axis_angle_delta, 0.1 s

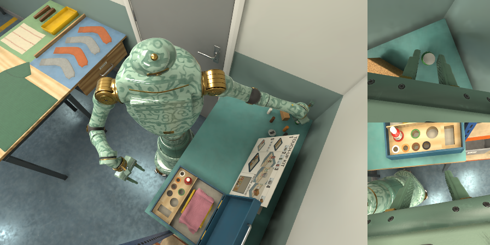R 364 -166 219, 26 46 -85, 88 -48 0, 60. L 36 837 62, -15 47 -87, 95 31 1, 33. Base. Camera 598 119 1288, -44 -3 -90, 6 100 -6

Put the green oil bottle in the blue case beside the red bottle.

left position: 0.0 -0.1 -0.1; gripper: 3.1
base: 0.0 0.0 0.0
